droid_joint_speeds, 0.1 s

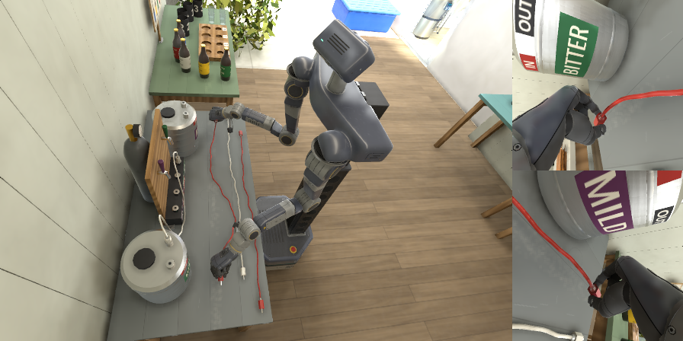R joints 25 -2 4 94 -13 -43 -28, 424 -454 825, -2 -55 -84, 99 -11 5, 6, tips 15 31 124, 17 60 125, 7 44 66, -10 41 58, -21 40 53. L joints 35 -4 -9 93 -20 -41 -19, 428 436 811, -2 55 -83, -99 -13 -6, 5, tips 14 -33 124, 16 -63 125, 6 -43 65, -10 -41 58, -21 -41 53. Torso joints 649. Base. Camera 458 699 1913, -17 -57 -80, -98 12 13

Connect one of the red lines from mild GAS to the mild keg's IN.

[-0.01, 0.15, -0.01, 0.36, 0.21, -0.59, 0.40, 1.00, 0.000, 0.000, 0.000, 0.000, 0.000, 0.000, 0.000, 0.000, 0.000, 0.000, 0.000, 0.000, 0.000, 0.000, 0.000, -0.14, 0.02, -0.24, 0.18, -0.13, -0.33, 0.98, 1.00, 0.000, 0.000, 0.000, 0.000, 0.000, 0.000, 0.000, -0.010, 0.001, 0.000, 0.000, 0.000, 0.000, 0.000, 0.000, 0.000, 0.000, 0.000, 0.00]
